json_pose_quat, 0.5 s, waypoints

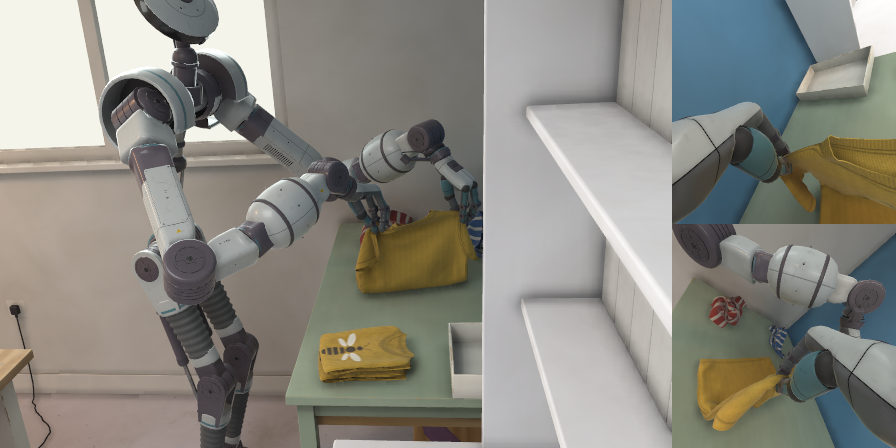R 570 -7 1001, 28 14 -95, 37 90 24, 0, tips 23 53 153, 32 70 156, 4 59 154. L 800 93 1001, 10 5 -99, -84 55 -6, 0, tips 21 -46 154, 29 -64 155, 5 -60 154. Base. Camera 970 -1756 1685, -27 90 -35, 96 26 -7
{"right": {"position": [0.570, -0.007, 1.001], "rotation": [0.124, 0.202, 0.967, 0.096], "gripper": 0.000, "thumb": [0.023, 0.053, 0.153], "index": [0.032, 0.070, 0.156], "middle": [0.004, 0.059, 0.154]}, "left": {"position": [0.800, 0.093, 1.001], "rotation": [0.058, -0.477, 0.877, -0.001], "gripper": 0.000, "thumb": [0.021, -0.046, 0.154], "index": [0.029, -0.064, 0.155], "middle": [0.005, -0.060, 0.154]}, "base": [0.000, 0.000, 0.000]}

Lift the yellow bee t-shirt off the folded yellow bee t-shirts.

{"right": {"position": [0.630, -0.134, 0.856], "rotation": [0.098, 0.437, 0.886, 0.124], "thumb": [0.025, 0.082, 0.140], "index": [0.029, 0.047, 0.146], "middle": [0.006, 0.051, 0.149]}, "left": {"position": [0.860, -0.036, 0.858], "rotation": [0.012, -0.423, 0.906, 0.000], "thumb": [0.025, -0.080, 0.139], "index": [0.029, -0.040, 0.144], "middle": [0.007, -0.051, 0.149]}}
